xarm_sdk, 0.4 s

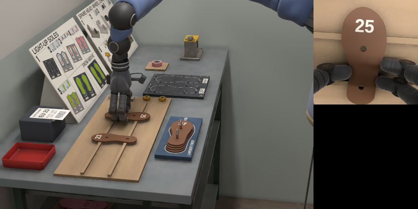R 749 -343 17, 0 0 -100, 33 94 0, 41, tips 0 -34 159, 15 32 160, -15 27 160. Camera 870 1295 789, -13 -90 -41, -99 16 -3
arm.set_servo_cartesian([749.2, -342.6, 16.9, 179.9, 0.0, 160.5])
arm.set_gripper_position(226)
arm.move_thumb(0.0, -33.5, 158.8)
arm.move_index(15.2, 31.8, 160.2)
arm.move_middle(-15.2, 27.3, 160.3)

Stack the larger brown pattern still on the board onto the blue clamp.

arm.set_servo_cartesian([748.7, -342.4, 21.2, 179.9, 0.0, 160.4])
arm.set_gripper_position(142)
arm.move_thumb(0.0, -30.0, 157.8)
arm.move_index(15.2, 28.9, 159.2)
arm.move_middle(-15.2, 23.5, 159.2)
